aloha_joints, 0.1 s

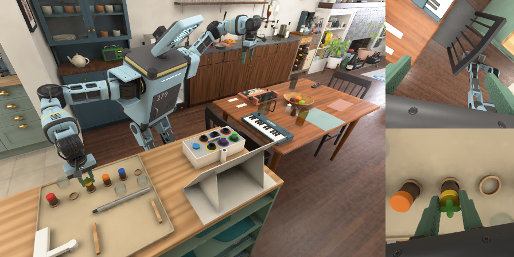R joints 96 117 -91 106 92 -75 3, 208 -650 67, 1 0 -100, -25 -97 0, 28. L joints 3 129 31 87 127 -100 16, 425 440 389, 0 0 -100, 0 -100 0, 110. Torso joints 464. Base. Camera 899 -831 756, -47 66 -58, 81 59 1
[0.044, 2.250, 0.535, 1.515, 2.220, -1.740, 0.285, 1.00, 1.667, 2.044, -1.595, 1.851, 1.612, -1.308, 0.055, 0.25, 0.464, 0.000, 0.000, 0.000]

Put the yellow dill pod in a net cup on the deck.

[0.051, 2.250, 0.537, 1.511, 2.221, -1.745, 0.284, 1.00, 1.690, 2.061, -1.493, 1.883, 1.634, -1.423, 0.075, 0.00, 0.463, 0.000, 0.000, 0.000]
